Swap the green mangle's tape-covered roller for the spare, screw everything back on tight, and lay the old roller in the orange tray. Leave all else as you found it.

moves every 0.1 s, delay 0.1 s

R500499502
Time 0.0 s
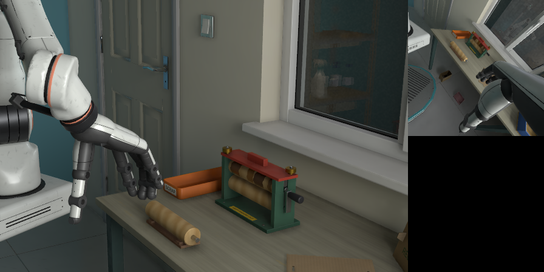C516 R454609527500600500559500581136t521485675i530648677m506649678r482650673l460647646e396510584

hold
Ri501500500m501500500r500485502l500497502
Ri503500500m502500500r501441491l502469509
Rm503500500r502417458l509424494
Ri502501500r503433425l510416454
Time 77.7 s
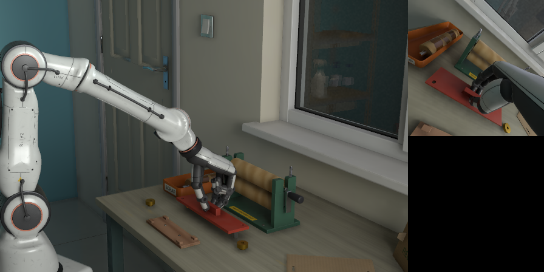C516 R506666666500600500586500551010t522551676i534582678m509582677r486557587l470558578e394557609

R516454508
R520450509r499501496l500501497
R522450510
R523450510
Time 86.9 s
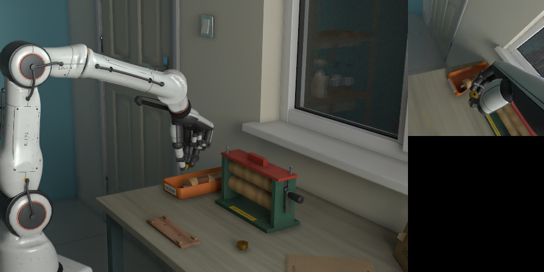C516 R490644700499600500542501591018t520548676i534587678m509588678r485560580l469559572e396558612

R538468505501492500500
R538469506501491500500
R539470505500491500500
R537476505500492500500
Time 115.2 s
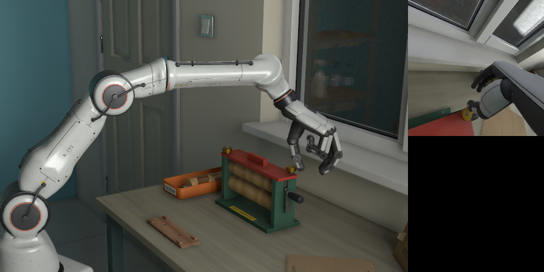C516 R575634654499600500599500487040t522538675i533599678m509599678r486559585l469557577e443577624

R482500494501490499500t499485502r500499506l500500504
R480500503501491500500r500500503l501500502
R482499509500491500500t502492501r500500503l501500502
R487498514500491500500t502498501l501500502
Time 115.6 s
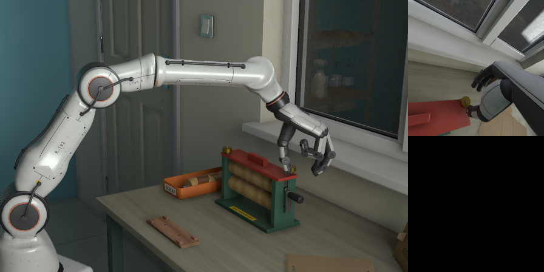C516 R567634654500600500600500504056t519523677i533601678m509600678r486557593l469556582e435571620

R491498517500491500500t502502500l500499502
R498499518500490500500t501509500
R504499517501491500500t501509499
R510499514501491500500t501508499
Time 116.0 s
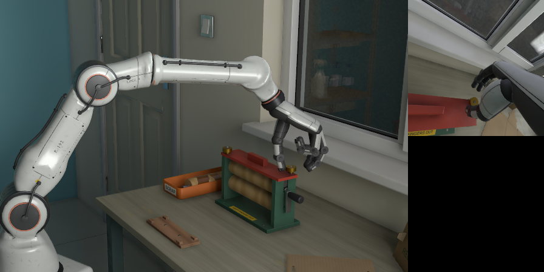C516 R566634660500600499599500516055t521524677i533601678m509600678r486557594l469555584e434571621

R514500509501490500500t500510499l501500500
R516499501501490500500t499509499
R515499493500491499500t497508499
R511499488500491499500t495504500
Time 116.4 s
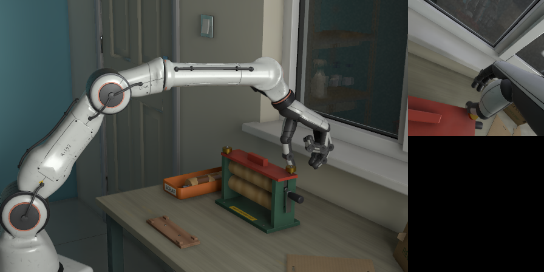C516 R572634664500600500595501530044t526535676i533601678m509600678r486557594l470555584e442576622

R505499485501491500500
R498499484501490500500t495496501
R491500485501490500500t496494501
R485500490501491500500t498492501
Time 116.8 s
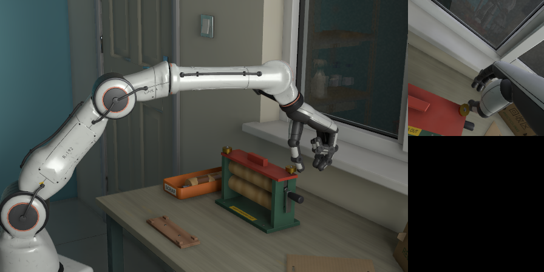C516 R573634658500600500589500546040t519539676i533601678m509600678r486557594l470555584e444577618

R482500496500491500500t500491501
R481499504500491500500t503492501
R480499508500491500500t505494501
R481499502t506498501
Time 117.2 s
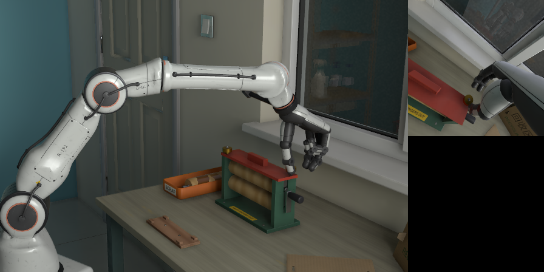C516 R567634658501600499583500556050t516529677i533601678m509600678r486557594l470555584e441574617

R484499494t506501500
R491498493501500501500t502503499
R496499497
Rt499502500
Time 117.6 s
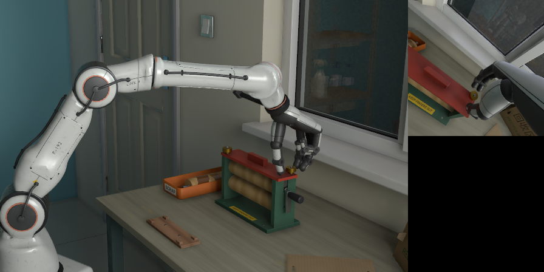C516 R561634657500600500581500559049t522531676i533601678m509600678r486557594l470555584e436570616

hold
hold
hold
R499498499
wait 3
R504498508500499500500
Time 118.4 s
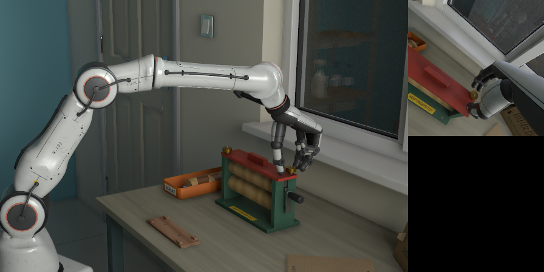C516 R561634657500600500581500559047t521532677i533601678m509600678r486557594l470555584e436571615

R508498516500498500500
R506500519499496500500
R502499518500495499500
R505500516501495499500t500507499
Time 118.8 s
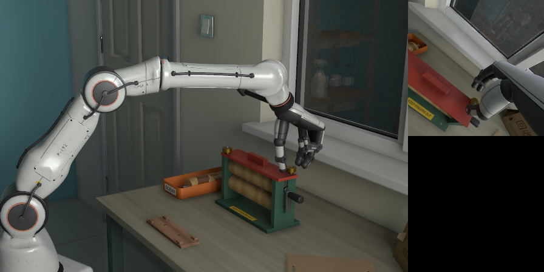C516 R564634663499600499578501562053t522526677i533601678m509600678r486557594l470555584e440574618

R510500512500494500500t499509499
R514500507500494500500t497510498
R516500500500494499500t495508498
R514499492501494499500t494504499
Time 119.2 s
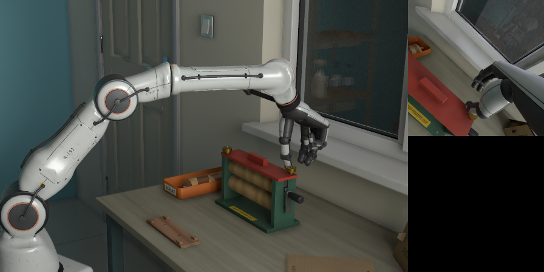C516 R568634668499600499573501568044t526535676i533601678m509600678r486557594l470555584e446579620

R509499488501494499500t494500500
R504499485500494499500t496497501
R498500484500494500500t497495501
R491499486501495500500t499494501
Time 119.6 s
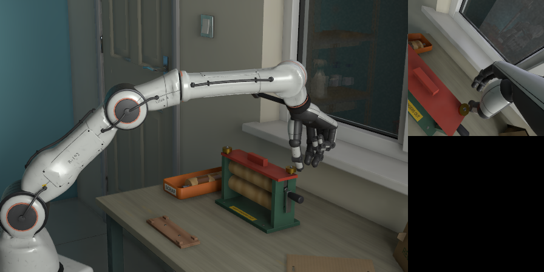C516 R572634662500600499566500575041t518538675i533601678m509600678r486557594l470555584e453584618

R486499489501495500500t501493501
R482499496500495500500t502494501
R481499502500495501500t505494501
R483499508500494501500t506498501
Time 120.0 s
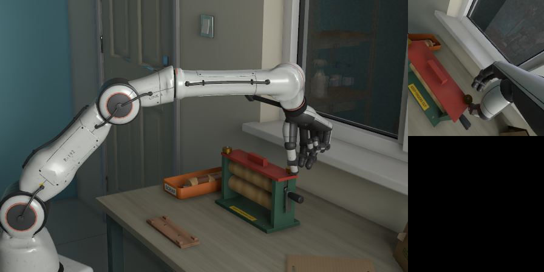C516 R566634659501600500560500580049t516530676i533601678m509600678r486557594l470555584e449580616

R486499513500494500500t506501501
R491499517500495500500t505504500
R497499519500495501500t505507500
R504500517500494501500t502510499
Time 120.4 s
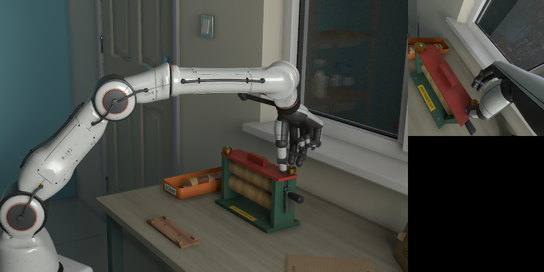C516 R562634664500600500553500585055t524524678i533601678m509600678r486557594l470555584e446578617

R509500512500495500500t499509499
R513499507500495500500t497507499
R515499501500494499500t494505499
R514499493500494499500t492501499
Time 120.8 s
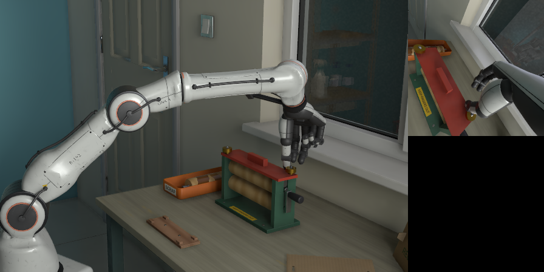C516 R566634670500600500546501589043t527536677i533601678m509600678r486557594l470555584e454586620

R509499487500494500500t493498500
R503500484500494500500t494495500
R499501483500495500500t496492501
R498500481500495500500t497488502
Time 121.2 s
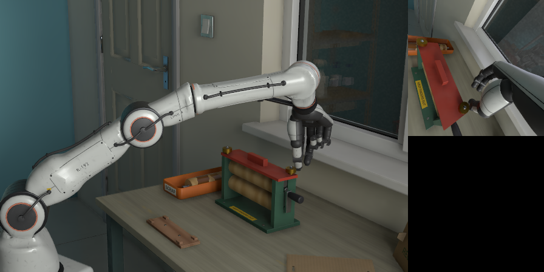C516 R569634665500600500538500592037t519542675i533601678m509600678r486557594l470555584e462595619

R498500482500495500500t500489502
R491499487500497500500t502492501
R482498492t503499500
R478497493t503502500
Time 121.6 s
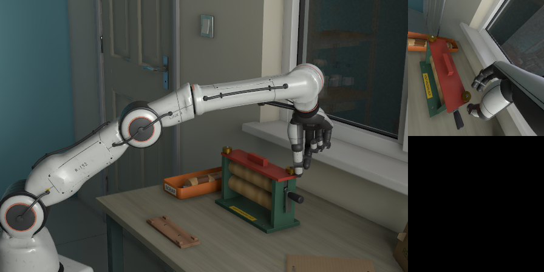C516 R567635658500600500533500594050t519529677i533601678m509600678r486557594l470555584e462594615

R483499494t502503500
hold
hold
R499498500
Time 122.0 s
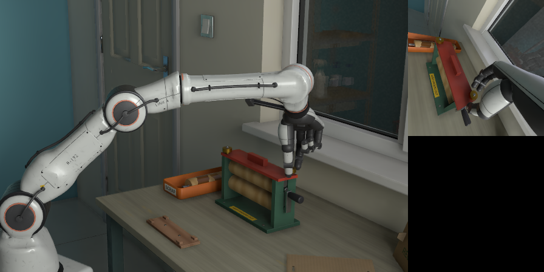C516 R562635656500600500533500594047t521532677i533601678m509600678r486557594l470555584e453584614

hold
hold
R498499500
hold
R498499500
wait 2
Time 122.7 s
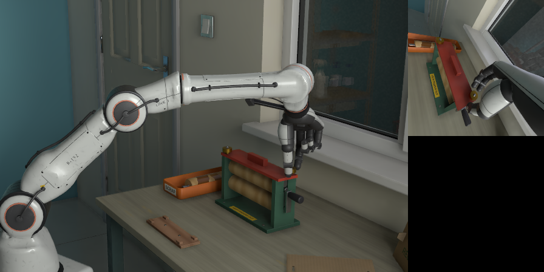C516 R561635657500600500533500594047t521532677i533601678m509600678r486557594l470555584e453584614

R499498500500502500500t500501500i500501500
R499498500500514500500t500505500i500496500m500496500
R498499500500527500500i500496500
R497498500500528499500t500505500m500495500
R498498500500517499500t500504500i500496500m500495500
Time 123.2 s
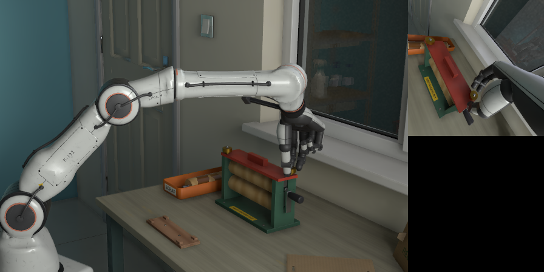C516 R561635657499600500552501586040t521536677i533598678m509597678r486557594l470555584e447578614

Rt500504500m500496500
Rt500504500i500496500m500495500
Rt500504500i500496500m500495500
Rt500504500i500496500m500495500
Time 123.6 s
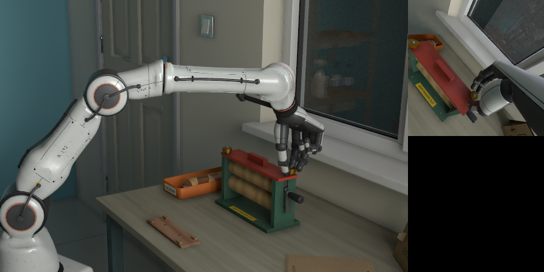C516 R561634657500600500564500577030t522541677i533594678m509591678r486557594l470555584e442575615

Rt500504500i500496500m500495500
Rt499500500i500496500m500501500
Rt500499500i500496501m500501500
Ri500496500
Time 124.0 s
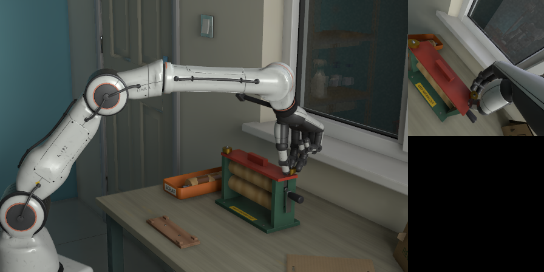C516 R561634657500600500564500577024t522543677i533588678m509588678r486557594l470555584e442575615

Ri500495500
Rt500510497i499495498m500495498r500500499
Rt501521494i498491497m499491496r500500496l500501497
Rt501519495l501501496
R499499499500504500500t502521494i499490497m499491497r500500496
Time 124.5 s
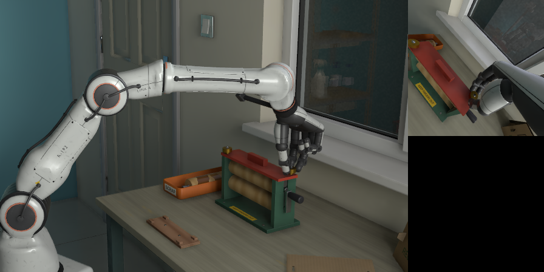C516 R561635657500600500564500577020t521545676i533585678m509587677r486557593l470556583e442575615

R499499500500517500500t502524492i498488496m500489496r500500496l501501497
R499499500499528499500t503525492r500500496l500501497
R499498500499530499500t504527491i497487495m500489495r500500496l500501497
R499499499499529499500t506530489i497485494m499487494r500501496l500501497
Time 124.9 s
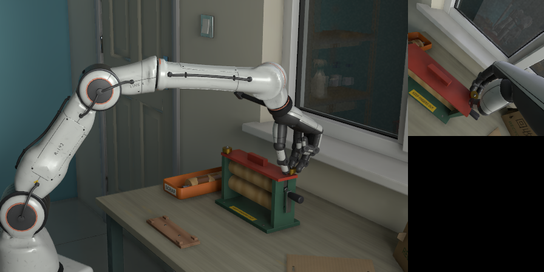C516 R561635657499600500580501560018t519546676i534584678m509587677r486557587l470557578e436571616

R499499499499529499500t508533488i497484494m499485493r499501496l500501497
R500498499499529499500t508527491i497488496m499488495r499501496l500501497
R500498499499529500500t509524492i497489496r500501496l500501497
R499499498499530500500t511526492i497488496r500502497
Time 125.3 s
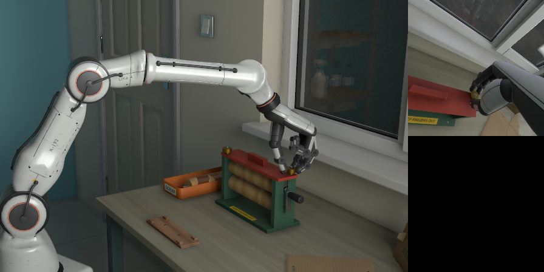C516 R561635657500600500599500515017t516547676i534583677m508587677r486558582l469559574e430568620

R500499498499532500500t512531489i497486495m500485494
R500498498499535500500t514534487i496484494m499483493r499502499
R499498497498536500500m499482492
R499498497498525500500t518534487
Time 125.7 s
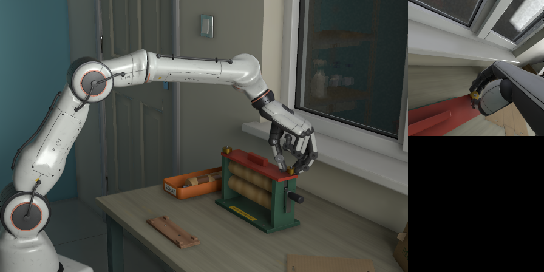C516 R561635658500600501595500467016t513548675i534582677m509588678r486560580l469559572e433570626

R499498496499512500500
Rt522535487
hold
Rt518530490i497487495m499484493
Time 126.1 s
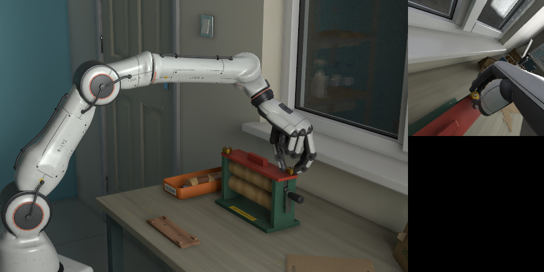C516 R562635658501600500589499454016t511547675i534582677m509588678r485560579l469559572e434572627

Rt509513497i499495498m500493497
Rt500499500i500501500m500501500
R498498496t500499500
Rt500498500i499502500m499501500
R498499498500501501500t500499500i499501500m500502500
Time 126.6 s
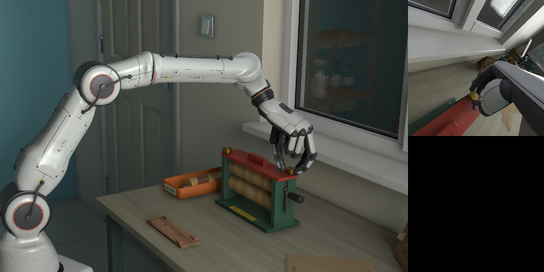C516 R561634657501600500588499453021t511545676i535584678m509589678r485560579l469559572e434572627

Rt501496500i499504500m500505500r500500501l500500501
Rt505491501i500512500m500510500r501496504l500500504
Rt508486501i500519500m500514500r500497509l500499505
Rt507485501i500518500m500514500r500499506l501498505
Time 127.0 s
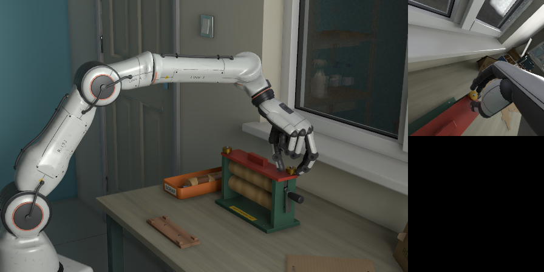C516 R561634656500600500588500452037t514538676i534594678m509598678r486558583l469559575e435572627

Rt505490500i499510500m500508500r500500504l502496506
Rm500502500r500500503
Rr500500503l501498504
Rt501500500r500500503
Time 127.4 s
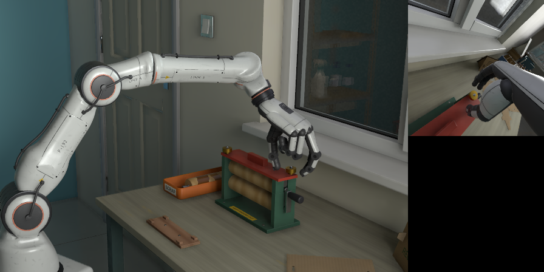C516 R561634657500600500588500452060t520526676i533607678m509607678r486557590l470555582e435572627

R499498500r500500503l500500502
R499492500r500500503l500501501
R499484499l500501501
R495478497500498500500
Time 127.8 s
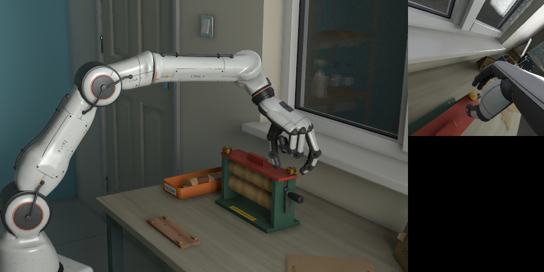C516 R561632657500600500588500452060t521526676i533607678m509607678r486557593l470555584e435572627

R489475493500496500500
R478478486500493500500
R468485481500489500500
R462487477500486500500
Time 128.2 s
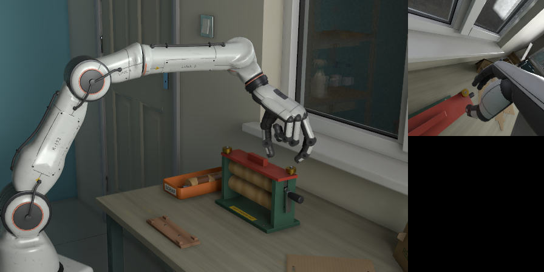C516 R555623653500600499592500460060t521526676i533607678m509607678r486557594l470556585e429568624

R462487475500486500500
R465488478501488501500
R470490481500490501500
R478493486500492501500
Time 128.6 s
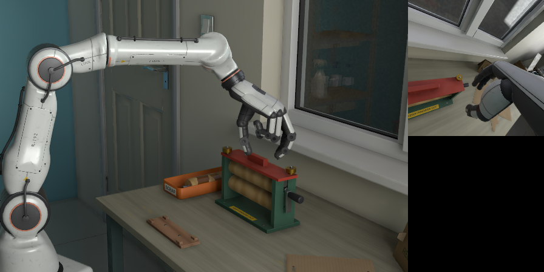C516 R539618643501600500598499479060t521526676i533607678m509607678r486557594l470556585e409560614

R485495491500495501500
R492497495
R497498498500499500500
R500500500
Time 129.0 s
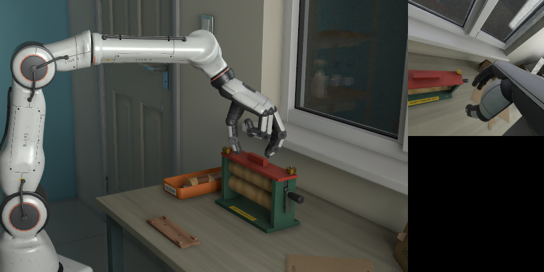C516 R533617640501600500599499486060t521526676i533607678m509607678r486557594l470556585e400558611

hold
hold
hold
hold
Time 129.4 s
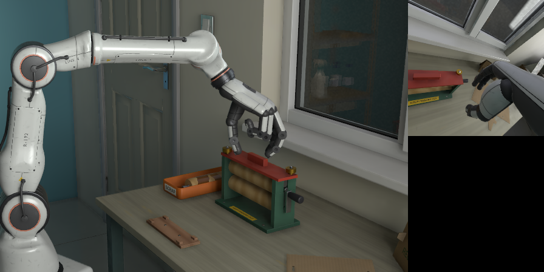C516 R533617640500600500599499486060t521526676i533607678m509607678r486557594l470556585e400558611

R500499500
hold
hold
hold
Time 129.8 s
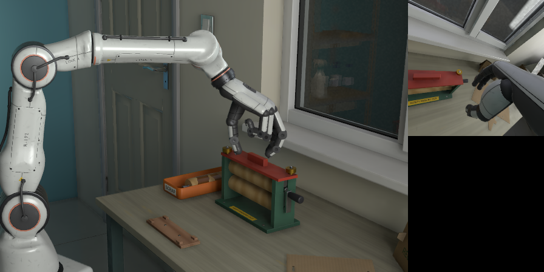C516 R533617640500600500599500486060t521526676i533607678m509607678r486557594l470556585e401558611

hold
